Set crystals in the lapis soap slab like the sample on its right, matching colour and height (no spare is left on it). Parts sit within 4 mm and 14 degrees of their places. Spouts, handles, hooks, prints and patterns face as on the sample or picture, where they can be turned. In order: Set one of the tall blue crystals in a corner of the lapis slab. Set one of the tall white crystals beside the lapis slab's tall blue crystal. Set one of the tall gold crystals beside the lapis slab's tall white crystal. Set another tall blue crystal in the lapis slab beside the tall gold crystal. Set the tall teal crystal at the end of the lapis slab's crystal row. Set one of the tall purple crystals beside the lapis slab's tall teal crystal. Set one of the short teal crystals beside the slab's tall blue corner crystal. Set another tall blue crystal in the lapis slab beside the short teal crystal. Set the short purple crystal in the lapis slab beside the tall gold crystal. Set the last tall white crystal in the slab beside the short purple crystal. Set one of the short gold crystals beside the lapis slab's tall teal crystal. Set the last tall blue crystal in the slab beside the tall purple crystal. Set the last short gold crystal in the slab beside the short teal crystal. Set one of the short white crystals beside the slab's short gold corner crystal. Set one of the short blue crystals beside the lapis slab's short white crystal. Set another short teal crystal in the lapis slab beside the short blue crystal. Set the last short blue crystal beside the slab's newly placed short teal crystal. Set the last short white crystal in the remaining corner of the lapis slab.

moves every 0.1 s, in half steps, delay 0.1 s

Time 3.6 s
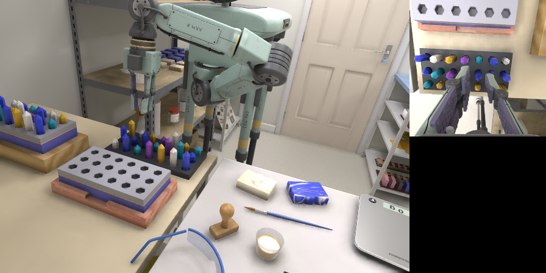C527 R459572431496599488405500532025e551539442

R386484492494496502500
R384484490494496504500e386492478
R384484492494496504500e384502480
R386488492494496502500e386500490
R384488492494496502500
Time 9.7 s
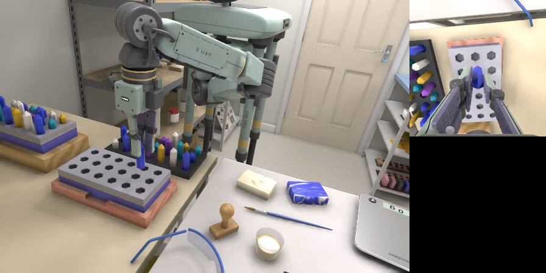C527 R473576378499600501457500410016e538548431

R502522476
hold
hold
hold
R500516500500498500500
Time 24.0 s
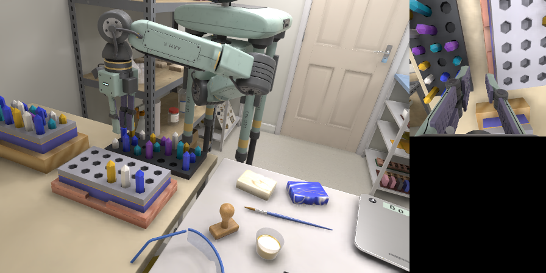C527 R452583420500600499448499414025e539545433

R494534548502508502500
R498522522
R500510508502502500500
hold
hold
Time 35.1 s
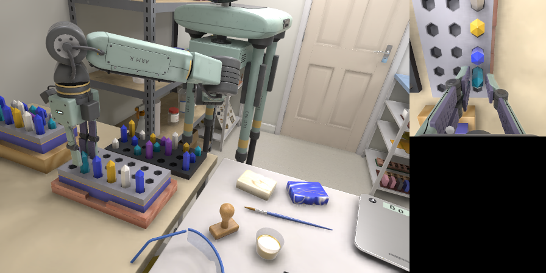C527 R439584385500600500463500407025e516547428

R528444536500518500500
R546472556500524500500
R558502570500524500500e586486518
R564520578500526500500
R562528578502526500500
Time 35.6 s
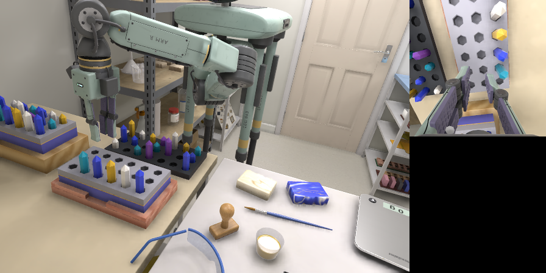C527 R449577398500600499447499415025e526541432

R560532576502524500500
R560536576502524498500
R560538574502524498500
R556542570502524500500
R546538556502524500500
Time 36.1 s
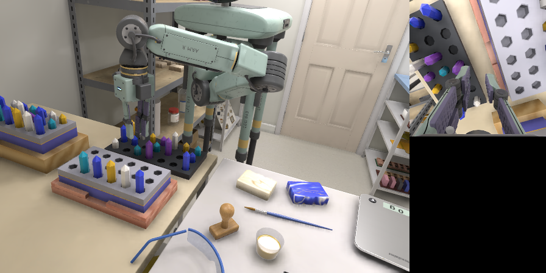C527 R464585417500600499430499429025e548544437

R532530538502522500500
R514516520
R504506508502506498500
hold
R500500498502500500500
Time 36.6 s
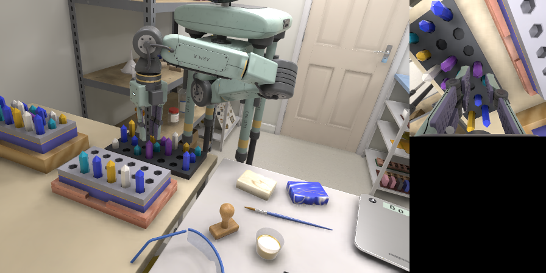C527 R469590424500600499421500438025e556549439

R500506498
R500526500502502500500
R500548500500504500500
R500546500500504500500
R502530500500502500488
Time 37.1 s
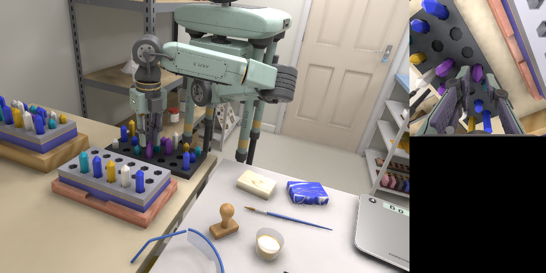C527 R469596424500600500421500439025e557551438

R500514500
R500506500
hold
hold
hold
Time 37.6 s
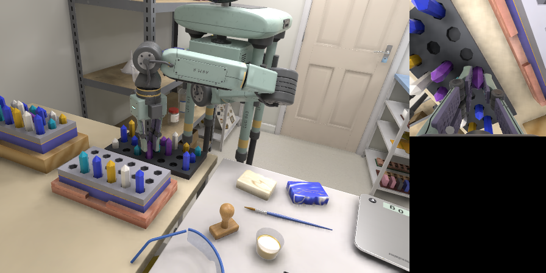C527 R470599424500600500420500440017e557553438

R500502500500500500495
hold
hold
R500474500
R496446496500498500500
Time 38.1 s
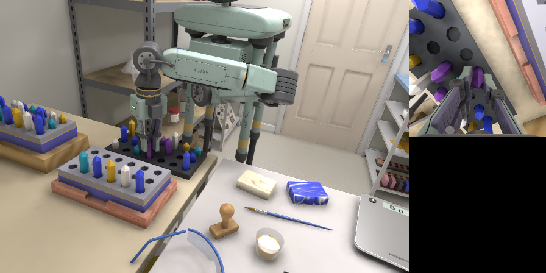C527 R470599424500600500420500440016e558553438

R478430480500490500500
R458434464500480500500
R440450446500476500500
R432466440500474500500
R426478434498474500500
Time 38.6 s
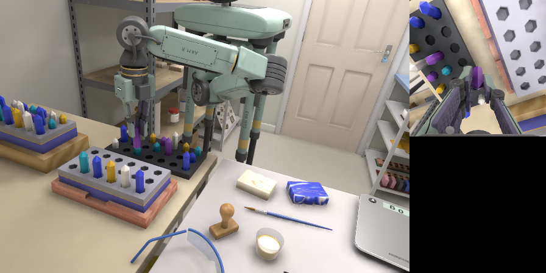C527 R461584416500600501429501430016e548545436

R424486432498474500500
R424492432498474500500
R424496432498474500500
R422500432498474500500
R426506434496474502500
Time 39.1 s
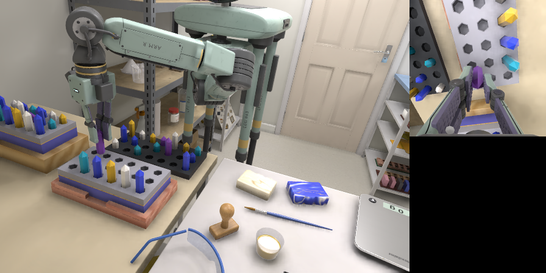C527 R441580399501600502447502415016e525542431

R442510448496476502500
R460512464498476500500
R480508482498484500500
R492506492
hold
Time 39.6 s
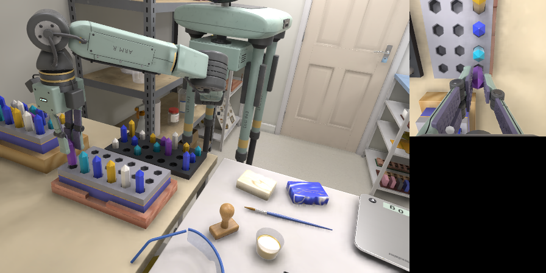C527 R430582389500600501463501407016e507545429

hold
R500508500500502500500
R500514500
R500522500
R500524500
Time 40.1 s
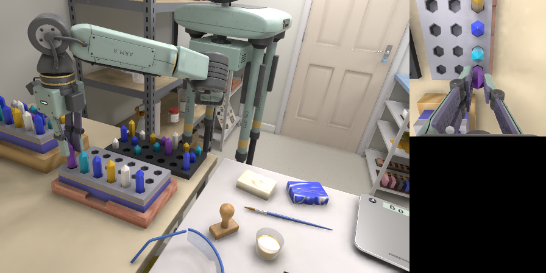C527 R430584389500600500463500407016e508545429

R500520500
R500512500500500500510
R500506500500500500508
hold
hold
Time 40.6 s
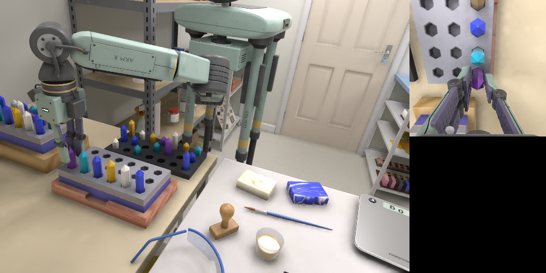C527 R430588389500600500463500407024e509547428

hold
hold
R500470500
R504442502500502500500
R518432520500506500500
R536446538500512500500
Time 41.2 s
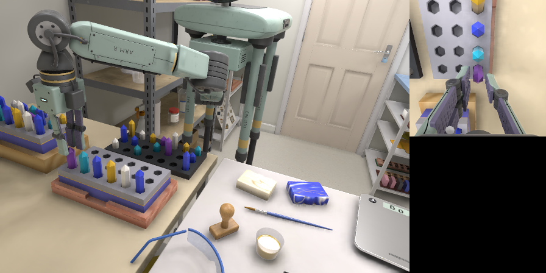C527 R431581389500600500462500408025e508545429

R556476556500516500500e576472514
R566502568500516500500e594496506
R574520576502516500500e600520500
R572528574502516500500e594528502
R572530572502516500500
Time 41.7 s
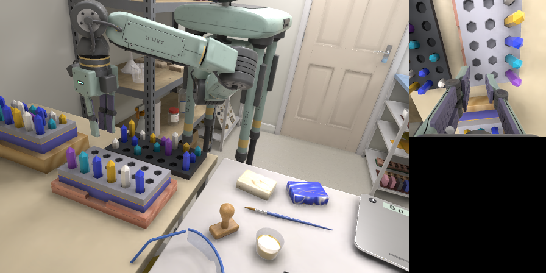C527 R446578405500600500450499414025e526542431

R572532574502516500500
R572536574502514500500
R570538572502514498500
R570540572502516498500
R566540570502516500500
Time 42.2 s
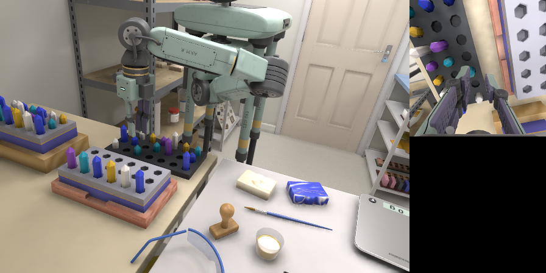C527 R464587424500600499439499421025e549547436

R552536556502516500500e560516528
R538528540502514500500e542508524
R518516520e520504512
Re506504502
R500502500502500498500
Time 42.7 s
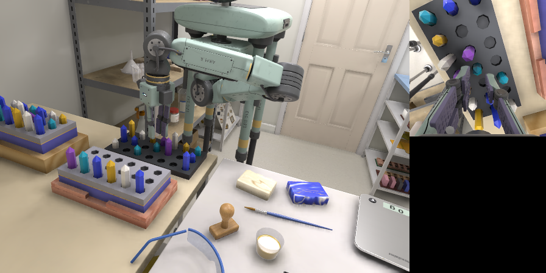C527 R474593434499600499431499428025e562551442

hold
R500504500
R500530500
R500556500
R500556500
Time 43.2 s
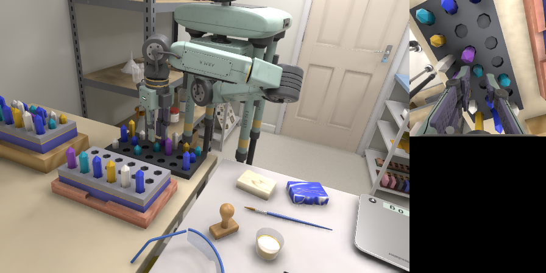C527 R474597434500600500431500428025e562552441

R500538500500500500488
R500518500
R500508500
hold
hold
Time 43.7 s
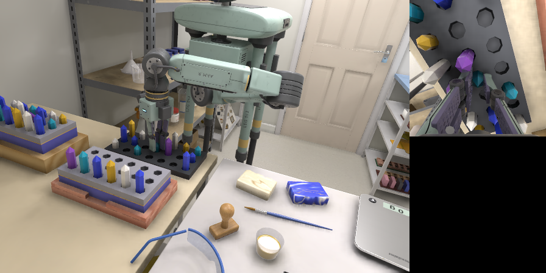C527 R474604434500600500431500428017e563556440

hold
R500502500500500500495
hold
hold
R500470500
R500438498
